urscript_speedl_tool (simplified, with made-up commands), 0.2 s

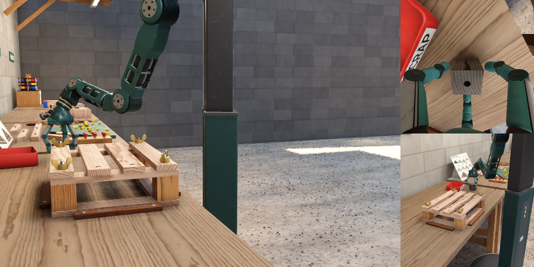R -542 262 1632, 0 100 0, 80 0 60, 78, tips 0 -47 153, 41 24 152, -41 24 152. Base. Camera 306, 0 13 99, 100 0 0

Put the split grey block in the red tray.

speedl(in_tool([0.000, 0.000, 0.000, 0.00, 0.00, 0.00]), a=5)
rq_move(137)
set_thumb([0.000, 0.035, 0.000])
set_index([-0.031, -0.015, 0.002])
set_middle([0.032, -0.015, 0.000])
set_base([0.000, 0.000, 0.00])
